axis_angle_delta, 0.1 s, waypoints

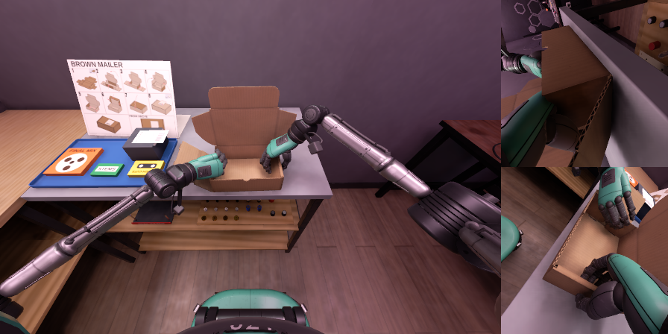R 526 -99 833, -1 -14 -99, 4 99 -14, 25, tips 16 38 123, 21 77 125, 4 79 125, -13 79 122, -27 88 109. L 554 121 843, 90 1 -44, -1 100 0, 0, tips 16 -37 124, 23 -50 124, 4 -50 124, -13 -50 121, -28 -50 110. Base. Head 0 41. Camera 140 0 1285, 66 0 -75, 0 -100 0

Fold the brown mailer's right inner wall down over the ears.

right position: 0.0 0.0 -0.1; rotation: 0.98 -0.20 0.00 0.5; gripper: 1.0; thumb: 0.1 1.0 -0.3; index: 0.0 -0.7 -0.1; middle: 0.0 -0.3 0.0; ring: 0.0 -0.2 0.0; little: 0.0 0.0 0.0
left position: 0.1 0.1 -0.4; rotation: 0.11 -0.93 0.36 0.4; gripper: 0.1; thumb: 0.1 -1.8 -0.7; index: -0.2 0.8 -0.4; middle: 0.0 0.2 -0.1; ring: 0.0 0.1 -0.1; little: 0.0 -0.1 0.0
base: 0.0 0.0 0.0
head: -0.1 -0.2
